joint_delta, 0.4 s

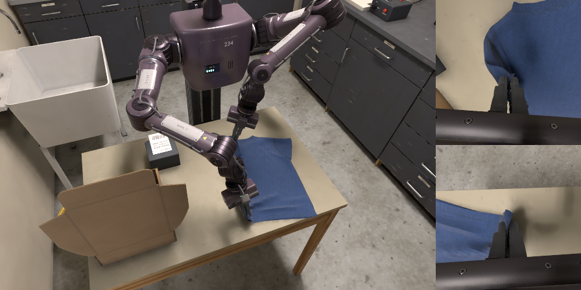R joints 81 26 -88 70 -64 -12 127, 648 -90 853, 33 18 -93, 8 -98 -16, 3. L joints 128 19 -125 126 -37 13 -13, 353 -14 923, 1 -28 -96, 49 84 -24, 3. Torso joints 682. Base. Camera 1087 -356 1759, -63 23 -74, 34 94 0

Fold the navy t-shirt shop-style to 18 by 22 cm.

R532376457401418444531502 L496579447522511486374498
